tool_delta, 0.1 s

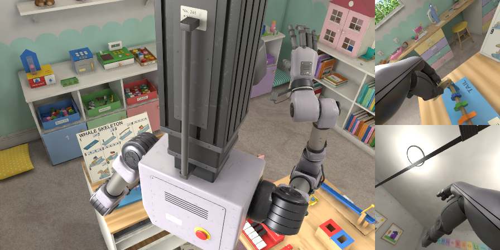R 334 423 916, -2 -4 100, 1 -100 -4, 96, tips 15 -12 123, 26 105 124, 5 106 125, -16 106 122, -40 102 103. L -350 1286 998, -3 100 7, 91 0 41, 1, tips 15 -39 125, 21 -56 125, 5 -55 125, -11 -40 61, -27 -38 55. Base. Camera 1388, 1 64 77, 100 -2 0

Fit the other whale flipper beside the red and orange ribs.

R500500500t500500500i500500500r500500500 L501499488500499500499t501488496i499506498m500505498r500499498l500499499 B500500500
